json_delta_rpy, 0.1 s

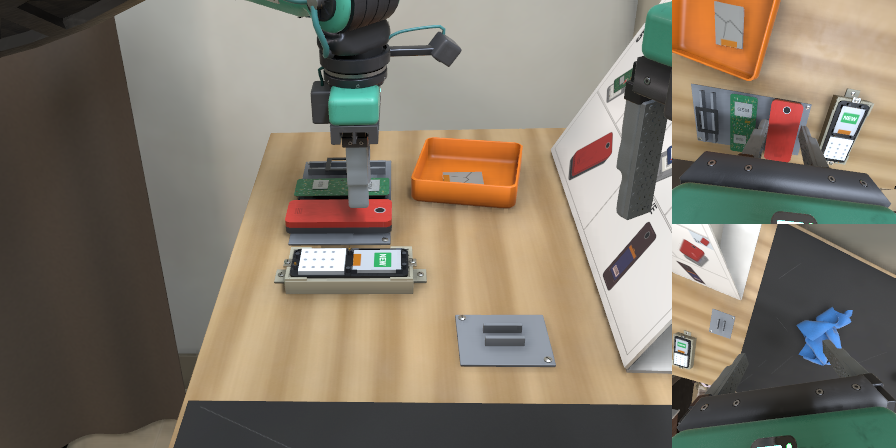R 561 -450 213, 0 0 -100, 0 -100 0, 110. L 576 -12 51, 1 1 -100, -53 -85 -1, 45. Camera 213 -684 452, 38 77 -51, 88 -47 -5

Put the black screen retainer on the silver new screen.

{"left": {"position": {"x": 7.8, "y": 20.3, "z": 0.1}}}
